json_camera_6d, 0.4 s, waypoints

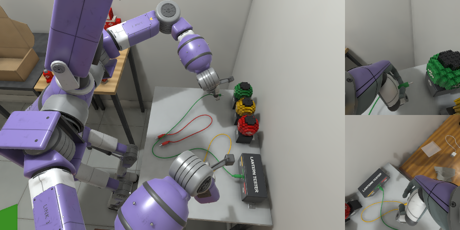R 110 177 634, 16 -19 97, 25 96 15, 9, tips 18 29 106, 18 64 107, 7 43 74, -10 40 66. L 206 -85 996, 35 64 68, 7 71 -70, 2, tips 18 -35 106, 18 -57 108, 6 -45 62, -10 -44 55. Base. Camera 823, -2 -58 -81
{"right": {"position": [0.110, 0.177, 0.634], "rotation": [0.954, -0.223, -0.202, 0.255, 0.956, 0.146], "gripper": 0.009, "thumb": [0.018, 0.029, 0.106], "index": [0.018, 0.064, 0.107], "middle": [0.007, 0.043, 0.074], "ring": [-0.010, 0.040, 0.066]}, "left": {"position": [0.206, -0.085, 0.996], "rotation": [0.934, -0.295, -0.201, 0.072, 0.707, -0.703], "gripper": 0.002, "thumb": [0.018, -0.035, 0.106], "index": [0.018, -0.057, 0.108], "middle": [0.006, -0.045, 0.062], "ring": [-0.010, -0.044, 0.055]}, "base": [0.000, 0.000, 0.000]}

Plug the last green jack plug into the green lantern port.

{"right": {"position": [0.110, 0.177, 0.634], "rotation": [0.952, -0.231, -0.202, 0.263, 0.952, 0.154], "gripper": 0.010, "thumb": [0.018, 0.029, 0.106], "index": [0.018, 0.064, 0.107], "middle": [0.007, 0.043, 0.074], "ring": [-0.010, 0.040, 0.066]}, "left": {"position": [0.239, -0.069, 1.013], "rotation": [0.938, -0.237, -0.252, -0.013, 0.702, -0.712], "gripper": 0.000, "thumb": [0.019, -0.044, 0.102], "index": [0.021, -0.048, 0.103], "middle": [0.006, -0.045, 0.063], "ring": [-0.010, -0.044, 0.055]}, "base": [0.000, 0.000, 0.000]}
